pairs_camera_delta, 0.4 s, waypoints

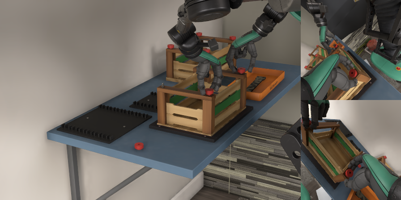R 316 -110 1730, 5 94 34, -96 -5 26, 37, tips 15 20 124, 24 72 125, 6 72 125, -10 41 62, -22 39 56. L 178 -34 1535, 2 94 35, -73 25 -64, 37, tips 15 -21 124, 24 -73 125, 6 -73 125, -10 -40 63, -22 -40 57. Base. Camera 667, -3 -94 -35

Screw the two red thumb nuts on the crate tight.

R: position x=+0 y=+1 z=+0 rotation rx=-1.8 ry=-33.4 rz=-11.7 grip=-1 thumb thumb_x=+0 thumb_y=+0 thumb_z=+0 index index_x=+0 index_y=+0 index_z=+0 middle middle_x=+1 middle_y=+0 middle_z=+0 ring ring_x=+0 ring_y=+0 ring_z=+3 little little_x=+1 little_y=+0 little_z=+3 | L: position x=+1 y=+1 z=-1 rotation rx=-1.1 ry=-32.9 rz=-12.1 grip=+1 thumb thumb_x=+0 thumb_y=+0 thumb_z=+0 index index_x=+0 index_y=+1 index_z=+0 middle middle_x=+0 middle_y=+0 middle_z=+0 ring ring_x=+0 ring_y=+0 ring_z=+3 little little_x=+0 little_y=+0 little_z=+1 | base forward=+0 left=+0 turn_left=+0.0
